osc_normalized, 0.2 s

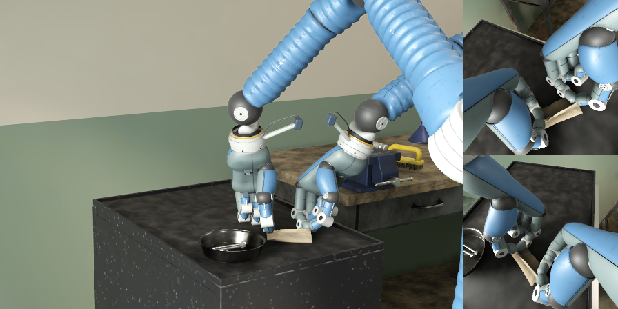R 584 182 22, -36 42 -83, 92 2 -39, 0, tips 29 61 177, 34 82 179, 11 70 109, -18 66 97. L 633 275 18, -44 12 -89, -76 47 45, 0, tips 29 -63 176, 33 -85 179, 11 -70 110, -19 -66 97. Camera -812 1315 618, 82 -53 -22, -54 -84 2

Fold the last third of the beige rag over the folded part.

[0.018, -0.009, -0.017, -0.028, -0.046, 0.009, 1.00, 0.000, 0.000, 0.000, 0.000, 0.000, 0.000, 0.000, 0.000, 0.000, 0.000, 0.000, 0.000, 0.008, -0.008, -0.012, -0.030, -0.048, 0.000, 1.00, 0.000, 0.000, 0.000, 0.000, 0.000, 0.000, 0.000, 0.000, 0.000, 0.000, 0.000, 0.000]
